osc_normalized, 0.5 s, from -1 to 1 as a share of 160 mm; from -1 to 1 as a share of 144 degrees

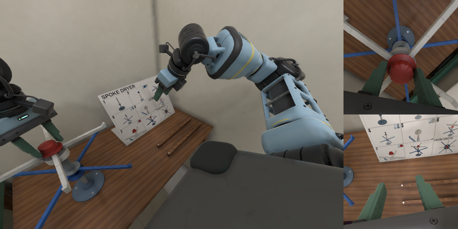R 469 -348 1084, 54 5 -84, 9 -100 0, 51. L 577 6 1031, 0 0 -100, -40 92 0, 46. Base. Head -50 38. Camera 179 -66 1297, 51 -60 -61, -76 -65 0

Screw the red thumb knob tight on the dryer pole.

[0.000, 0.000, 0.000, 0.000, 0.000, 0.000, 0.08, 0.000, 0.000, 0.000, 0.000, 0.000, 0.418, 0.16, 0.000, 0.000, 0.000, 0.000, 0.000]
